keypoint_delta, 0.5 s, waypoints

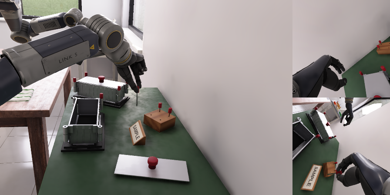R -13 238 659, 43 89 14, 1 -16 99, 5, tips 15 36 124, 24 54 125, 6 58 125, -10 43 56, -22 42 51. L -127 222 1030, 39 92 3, -92 39 -8, 20, tips 15 -29 125, 24 -64 126, 7 -64 126, -10 -40 66, -21 -39 60. Base. Camera 426, 3 38 92, 100 -8 0

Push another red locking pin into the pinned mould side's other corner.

R415501443498500493499503483t500510497i499495499m500494498r500500500l500500500 L500500500504498501496502500t500500500i500500500m500500500r500500500l500500500 B500500500
